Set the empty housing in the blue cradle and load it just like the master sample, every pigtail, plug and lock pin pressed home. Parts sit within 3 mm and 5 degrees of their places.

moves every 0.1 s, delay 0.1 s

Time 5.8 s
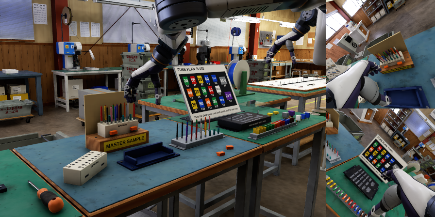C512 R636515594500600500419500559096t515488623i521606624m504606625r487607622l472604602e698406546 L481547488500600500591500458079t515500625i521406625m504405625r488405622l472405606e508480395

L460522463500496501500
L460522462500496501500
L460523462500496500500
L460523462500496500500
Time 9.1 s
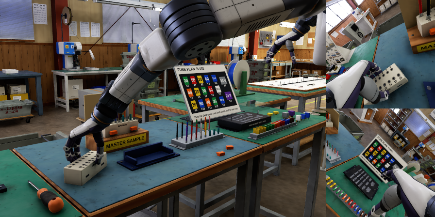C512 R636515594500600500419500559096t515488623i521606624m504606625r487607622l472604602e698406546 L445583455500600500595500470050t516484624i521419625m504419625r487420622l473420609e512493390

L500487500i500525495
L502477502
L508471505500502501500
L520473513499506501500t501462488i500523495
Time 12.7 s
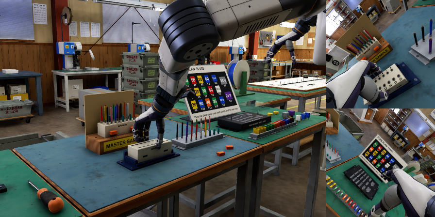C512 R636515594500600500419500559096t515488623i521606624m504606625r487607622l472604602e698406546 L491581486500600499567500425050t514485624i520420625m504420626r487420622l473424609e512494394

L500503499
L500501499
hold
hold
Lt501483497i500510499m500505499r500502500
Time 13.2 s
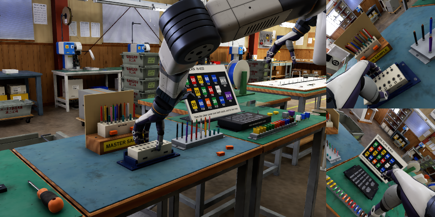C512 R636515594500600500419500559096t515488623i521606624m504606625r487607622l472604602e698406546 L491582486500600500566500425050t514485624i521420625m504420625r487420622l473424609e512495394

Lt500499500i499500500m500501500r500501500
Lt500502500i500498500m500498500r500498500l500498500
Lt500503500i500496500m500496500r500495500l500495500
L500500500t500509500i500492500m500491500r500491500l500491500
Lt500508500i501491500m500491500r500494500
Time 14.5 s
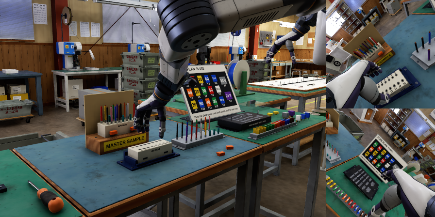C512 R636515594500600500419500559096t515488623i521606624m504606625r487607622l472604602e698406546 L493568486499600501567502425064t515493624i521414625m504414625r487413622l472411609e511489391

L510470506504499503500
L508479505503499502500
L504489503502500501500
hold
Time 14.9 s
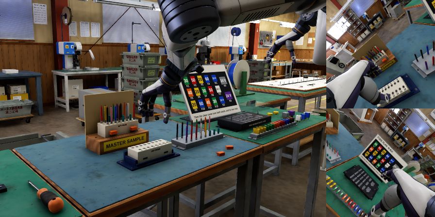C512 R636515594500600500419500559096t515488623i521606624m504606625r487607622l472604602e698406546 L496557489495600506567508426064t515493624i521414625m504414625r487413622l472411609e511485388

hold
hold
Li500499500m500501500l500499500
Lt500504501i498494501m500512496r500507499l500500499
Lt500511500i496487500m501533479r501528489l503519501
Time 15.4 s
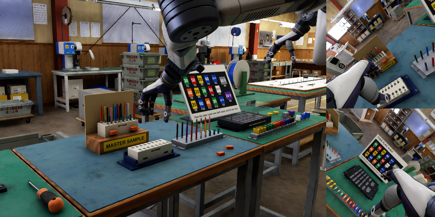C512 R636515594500600500419500559096t515488623i521606624m504606625r487607622l472604602e698406546 L496557489494600507567509426064t515493625i521413626m504415625r487413622l472411609e511485388

Lt500516499i495484498m502539461r502544466l506542487
Lt501515498i496487498m502527459r503537450l506548462
Lr502518458l503528452
Lm501503490
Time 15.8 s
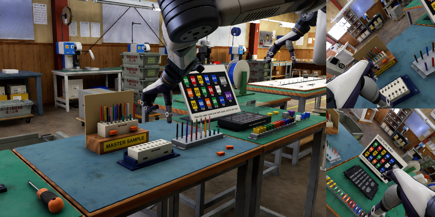C512 R636515594500600500419500559096t515488623i521606624m504606625r487607622l472604602e698406546 L496557489494600507567509426071t515511623i516394624m506456581r490460573l479463575e511485388

Lt500501500m500501494r500500494l500498488
Lr500500498l501500498
L504501504t500489501i500511501l500499497
L512504512500501500500t500487501i500512501
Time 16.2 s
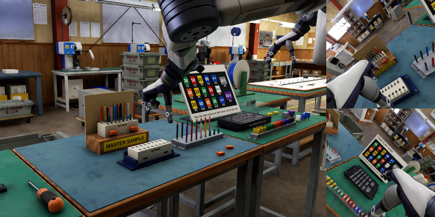C512 R636515594500600500419500559096t515488623i521606624m504606625r487607622l472604602e698406546 L496557489494600507567509426069t515511623i515398625m506457575r490460567l479462562e511485388

L521507520500502500500t500486501i500512500
L526509525500503500500i500512490
L528509527500503500500i500513484
L529510528500503500500t500500497i501511484
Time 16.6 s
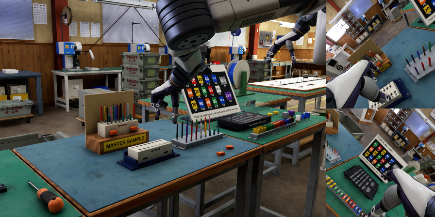C512 R636515594500600500419500559096t515488623i521606624m504606625r487607622l472604602e697406546 L506560498495600507564508424044t515496625i515418617m506457575r490460566l478461560e510490397

L528510528500503501500t500495493i501509491
L529510528500504500500t500489486i501510497
L529510528500504500500t500489484i501511500
L529509528500503500500t500490488i501511500
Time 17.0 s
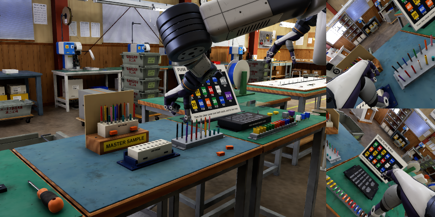C512 R636515594500600500419500559096t515488623i521606624m504606625r487607622l472604602e697406546 L515564508495600507561509421030t516488615i517429608m506457575r490460566l478461560e510495406

L529510527500503500500t501491494i501505500
L529510527500503500500t502490498i501504499
L528510527500503500500t501490500i500502500m500499500
L528510528500503500500t501492500i500502500
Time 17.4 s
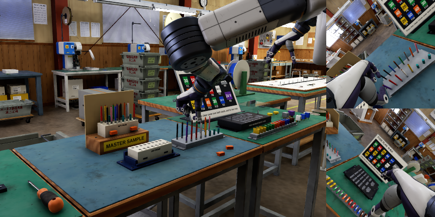C512 R636515594500600500419500559096t515488623i521606624m504606625r487607622l472604602e697405546 L527568519495600507558508419014t517476606i518436608m506457574r490460566l478461560e513500418

L529510528500504500500t500501499i500503499r500499499
L529510528500504500500t501495497i502510496m500500498r500499498l501500498
L528509528500503500500t500498500i500501500m501500500r500499500l501500500
L529509528501503500500i499497501m500500501r500500501
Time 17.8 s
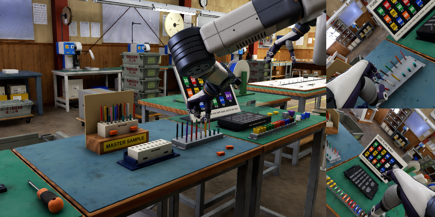C512 R636515594500600500419500559096t515488623i521606624m504606625r487607622l472604602e697405546 L538571530496600507554508416006t518470605i519443606m506457573r490459565l479461559e517505431

L529509527501503500500t500499501
L529510527500503500500
L528510528500503500500
L528512527500504500500
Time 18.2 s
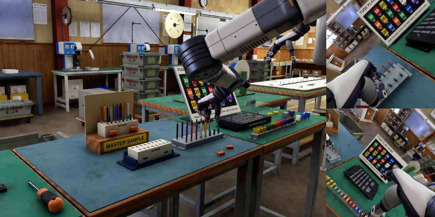C512 R636515594500600500419500559096t515488623i521606624m504606625r487607622l472604602e697405546 L550576542496600507550508414006t518468606i518438608m506456575r490460566l479461560e525509446

L524518523
L517527516500502501500e519509520
L509530509e513503516
L503525503e507498512
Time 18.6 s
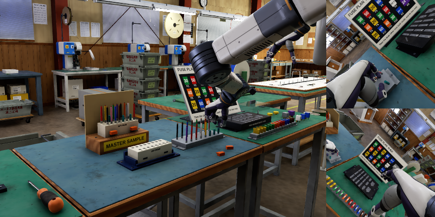C512 R636515594500600500419500559096t515488623i521606624m504606625r487607622l472604602e697406546 L557584549496600507547508412006t518468606i518437608m506456575r490460566l479461560e532512453

L500515501e503496507
L499507500e501498503
Le500499501
hold
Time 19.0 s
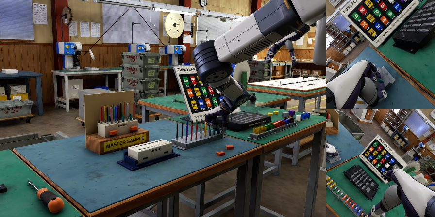C512 R636515594500600500419500559096t515488623i521606624m504606625r487607622l472604602e698406546 L558589549495600507547509412006t518468606i518437608m506456575r490460566l479461560e534511456

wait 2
L501499500501500499500t500495500i501505500
hold
Li501505500
Li500505500
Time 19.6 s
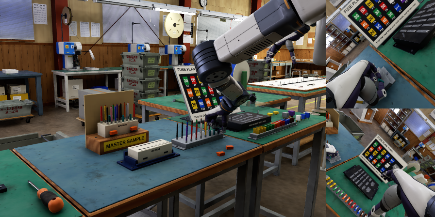C512 R636515594500600500419500559096t515488623i521606624m504606625r487607622l472604602e698406546 L558589549496600508547509412000t518464606i519442608m506457575r490460566l479461560e533511456

Lt500504500i500505500
Lt500501499i500503498m500500499r500500499
Lt501493495i502507495m500500497r500500497l500500498
Lt502485492i503510492
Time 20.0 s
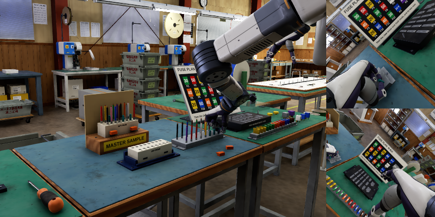C512 R636515594500600500419500559096t515488623i521606624m504606625r487607622l472604602e698406546 L558589549496600508547509412000t517466606i519445607m506457574r490460566l479461560e533511456

L500499500t502486492i502510493m500500497r500500497l500500497
L500491500t502485492i503512493m500500497r500500497
L500481500m500500497r500500497l501500498
L500467500m500500497r500500497l501499498
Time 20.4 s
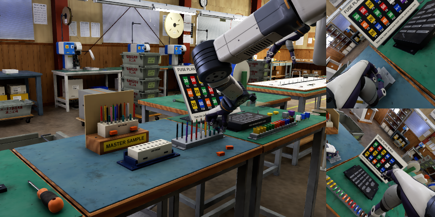C512 R636515594500600500419500559096t515488623i521606624m504606625r487607622l472604602e698406546 L558588549496600508547509412000t518464605i519445607m506456570r490460562l479460557e533511456

L498457498m500500497r500500497l501499498
L491454491499498500500
L482457483499496500500i503513492m500500497r500499497l500500498
L471474471499493500500
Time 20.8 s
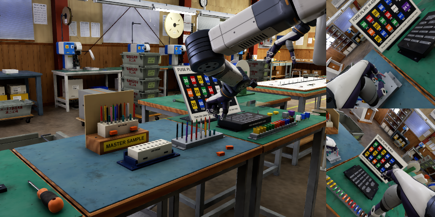C512 R636515594500600500419500559096t515488623i521606624m504606625r487607622l472604602e698406546 L556571547496600508549509413000t518464606i519445607m506456567r490460559l479460554e524501453

L462489463500491500500m500500497l500500498
L457501458500490500500
L456502457500490500500m500499498r499499499l500499499
L457502458500490500500
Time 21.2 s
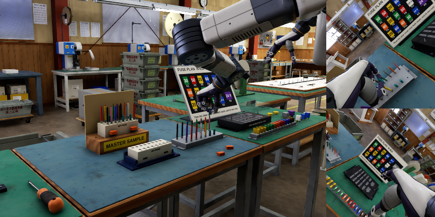C512 R636515594500600500419500559096t515488623i521606624m504606625r487607622l472604602e698406546 L541566533495600508558509419000t518464606i519445607m506456563r491459557l479460552e516498438

L458502458500489500500
L458502458499490500500r500498499l500499499
L458502457499490500500
L457502458500490500500
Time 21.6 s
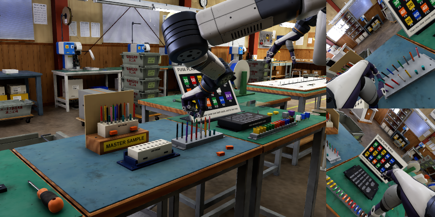C512 R636515594500600500419500559096t515488623i521606624m504606625r487607622l472604602e698406546 L527567518494600507568509427000t518464606i519445607m506455563r490458556l478458552e512496425

L458503458500490500500
L457502458500490500500
L459503459499490500500
L465508465499491500500
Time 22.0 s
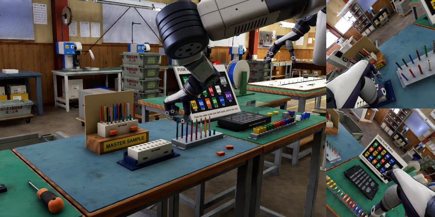C512 R636515594500600500419500559096t515488623i521606624m504606625r487607622l472604602e698406546 L508568499493600506578509438000t518464606i519445607m506455563r490456556l478458551e509492404

L474514474500493500500
L485518486
L494517495
L499512500
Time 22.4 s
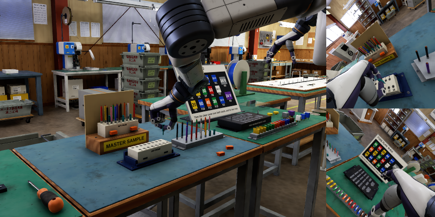C512 R636515594500600500419500559096t515488623i521606624m504606625r487607622l472604602e698406546 L499572491493600505583509445000t518464606i519445607m506455563r490456556l478458551e510492399

L501504501
hold
hold
hold
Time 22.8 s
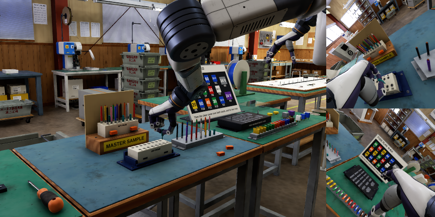C512 R636515594500600500419500559096t515488623i521606624m504606625r487607622l472604602e698406546 L499575490493600505583509445000t518464606i519445607m506455563r490456556l478458551e511494399

L502504498501500498500
L503509496502500496500
L503511496e498495501
L501510497e494486509
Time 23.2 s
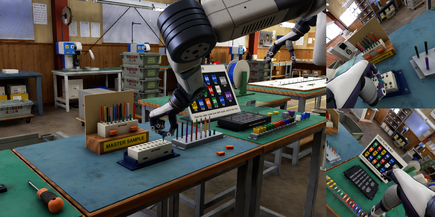C512 R636515594500600500419500559096t515488623i521606624m504606625r487607622l472604602e698406546 L500578489496600507583507445000t518464606i519445607m506455563r490456556l478458551e511494398

Le494486510
L500503500
hold
hold
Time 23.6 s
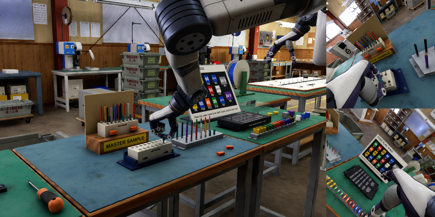C512 R636515594500600500419500559096t515488623i521606624m504606625r487607622l472604602e698406546 L500579489496600507583507445000t518464606i519445607m506455563r490456556l478458551e509490401

L501504500500500499500t502483490i503515491e497493508
L500507500499500499500t502481487i504517488e494484516
L500508500t502480487i504518488e495486516
L500508500i504519487e498495510
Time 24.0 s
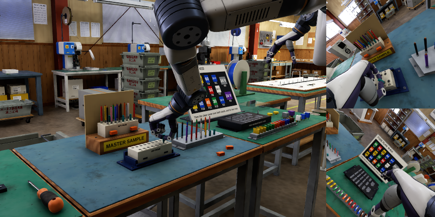C512 R636515594500600500419500559096t515488623i521606624m504606625r487607622l472604602e698406545 L500580489497600507583506445000t518463605i519445607m506455563r490456556l478458551e508488404

L500509499e500501506
L500510500499500499500e500502506
L500510500e500501506
Le500501505
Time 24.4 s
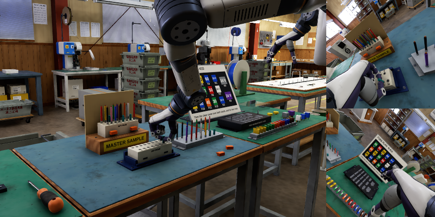C512 R636515594500600500419500559096t515488623i521606624m504606625r487607622l472604602e698406546 L500582489497600506583506445000t517463605i519445608m506455563r490456556l478458551e508486407

L499501500
L499497500t502484491i503515491
L499497500500500500500t501495497i501506497
Lt500501500i500499500
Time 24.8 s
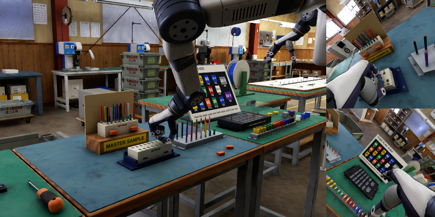C512 R635515594500600500419500559096t515488623i521606624m504606625r487607622l472604602e698406546 L500581489498600506583505445000t517463606i519445608m506455563r490456556l478458551e507485407

L500498500t500503500i500497500
Lt500505500i500495500
hold
Lt500501500i499496500m500501502r500501502l500501501
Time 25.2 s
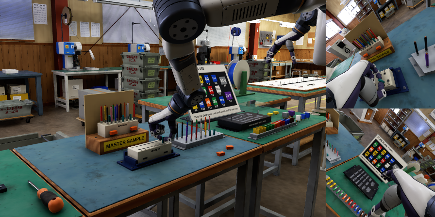C512 R636515594500600500419500559096t515488623i521606624m504606625r487607622l472604602e698406546 L500581489497600506583506445004t517467606i519442608m506455563r490456556l478458551e507484407

Lm500501506r500502504l501502503
Lt500500501i499498500m500502507r500502507l501502506
Lm500501507r500501504l500501504
Lt500501500m500500506
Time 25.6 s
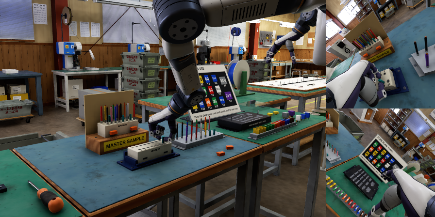C512 R636515594500600500419500559096t515488623i521606624m504606625r487607622l472604602e698406546 L500581489497600506583506445005t517468606i518438608m506457569r490459561l479460555e507484407

Lm500500502r500500502l500500502
Lm500499502
Lm500499502
L501494500m500499502r500500502l500500502
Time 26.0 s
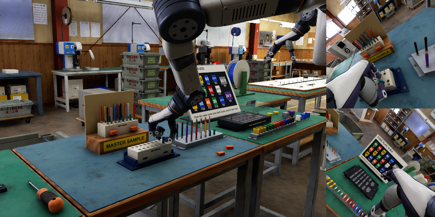C512 R636515594500600500419500559096t515488623i521606624m504606625r487607622l472604602e698406546 L500581489497600506583506445006t517468606i518438608m506457573r490459563l478460558e507484407

L501483501
L508477509500502500500
L520482521500505501500r500501501l501501501
L532490533500508501500
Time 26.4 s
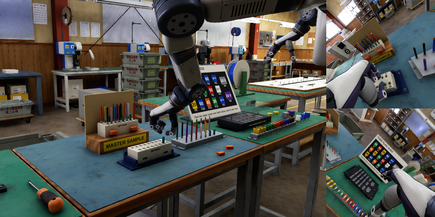C512 R636515594500600500419500559096t515488623i521606624m504606625r487607622l472604602e698406546 L503574493497600506582506442006t517468606i518438608m506456574r490459565l478460559e507481408

L538497540500510501500r500501501
L540499543500511501500e504505544
L540500542499511501500
L540499542500511501500
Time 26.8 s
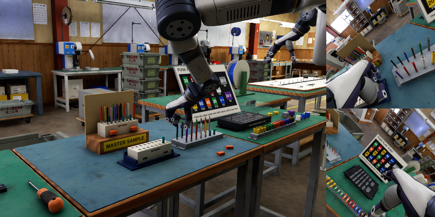C512 R636515594500600500419500559096t515488623i521606624m504606625r487607622l472604602e697406546 L518573509496600506573507432006t517468606i518438608m506456574r490460566l479461560e508483424

L541499542500511501500
L541499542500511501500
L540499542500510501500
L540499542500510501500
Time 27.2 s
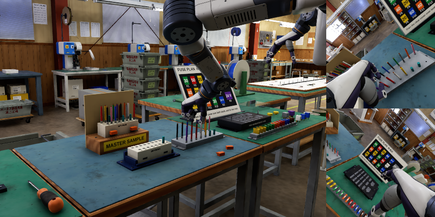C512 R636515594500600500419500559096t515488623i521606624m504606625r487607622l472604602e697406546 L534573525496600507562508422006t517468606i518438608m506456574r490460566l479461560e513486440

L540499542500511501500
L539504540500511500500
L535514536500509500500
L525525526500506500500
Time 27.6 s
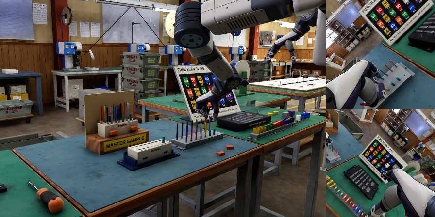C512 R636515594500600500419500559096t515488623i521606624m504606625r487607622l472604602e697406546 L549575541496600507550507414006t517468606i518438608m506456574r490460566l479461560e521489456

L513534514
L504534504501501500500
L500527499
L499516499
